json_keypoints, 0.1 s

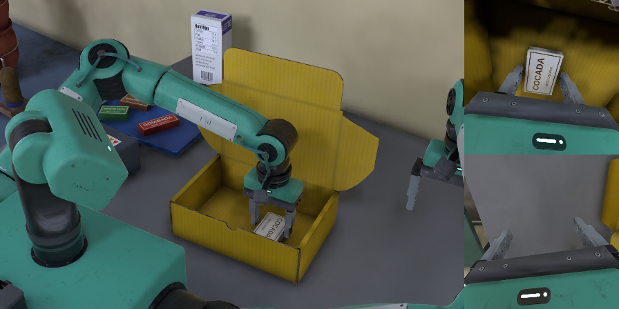R 453 -482 216, 0 0 -100, 0 100 0, 110. L 471 -154 32, 0 0 -100, 0 100 0, 67. Base. Camera -353 -522 838, 72 40 -57, 49 -87 0
{"right": {"points": [453.1, -482.0, 336.0, 452.8, -546.8, 215.8, 452.8, -416.8, 216.1]}, "left": {"points": [470.8, -153.7, 152.3, 470.6, -110.8, 32.2, 470.6, -197.4, 32.4]}, "base": [0.0, 0.0, 0.000]}

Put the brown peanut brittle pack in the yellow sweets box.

{"right": {"points": [452.9, -482.0, 336.0, 452.7, -546.8, 215.9, 452.7, -416.8, 216.1]}, "left": {"points": [470.9, -153.8, 165.4, 470.6, -110.8, 45.3, 470.7, -197.4, 45.5]}, "base": [0.1, -0.1, 0.000]}
